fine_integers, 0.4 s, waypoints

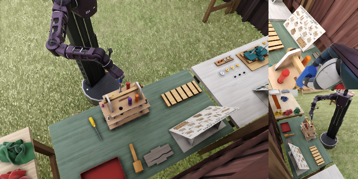R 605 -265 426, 1 17 -98, 100 3 1, 12, tips 13 22 105, 13 55 105, 5 38 53, -8 36 47, -18 35 43. Base. Camera 1025 -688 1300, -29 40 -87, 79 61 1
60473,-26468,42618,-20978,-21720,-1967,1152,1330,2208,10470,1250,5464,10546,517,3774,5300,-818,3629,4745,-1844,3538,4307,0,0,0

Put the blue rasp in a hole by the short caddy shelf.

60475,-26431,41597,-20964,-21720,-1978,0,1380,3401,10174,1478,4301,10238,514,3780,5300,-824,3641,4735,-1807,3541,4343,-10,-2,5
